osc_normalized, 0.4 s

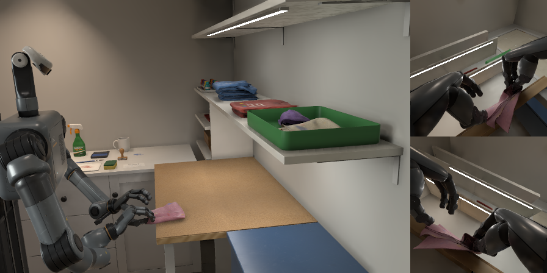R 420 29 855, 92 22 -31, 31 6 95, 0, tips 14 40 123, 24 49 125, 6 52 127, -13 48 121. L 404 137 855, 86 -39 -33, -29 15 -94, 36, tips 17 -24 123, 26 -72 124, 6 -82 124, -15 -77 121. Base. Camera 399 -1322 1463, 18 96 -22, 98 -19 -4

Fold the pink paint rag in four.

[0.000, 0.000, 0.000, 0.000, 0.000, 0.000, 1.00, 0.000, 0.000, 0.000, 0.000, 0.000, 0.000, 0.000, 0.000, 0.000, 0.000, 0.000, 0.000, 0.088, -0.031, -0.012, -0.003, -0.004, -0.001, 0.08, -0.005, 0.122, 0.025, 0.006, -0.063, 0.013, 0.000, 0.025, 0.008, 0.000, 0.000, 0.000, 0.000, 0.000, 0.000]
